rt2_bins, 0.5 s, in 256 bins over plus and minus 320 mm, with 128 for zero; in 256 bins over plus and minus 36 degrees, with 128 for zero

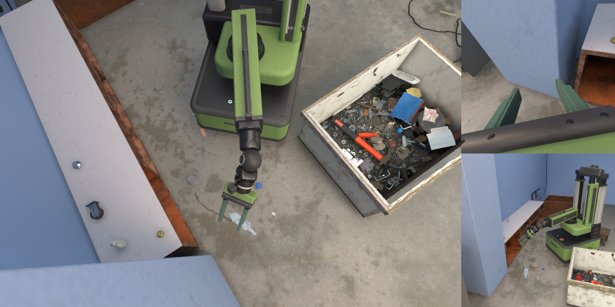R 757 95 414, 78 -15 -60, -19 -98 -1, 64. Camera 831 216 1499, -29 -16 -94, -23 97 -9

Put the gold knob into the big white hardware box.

0 141 71 128 128 128 108 107
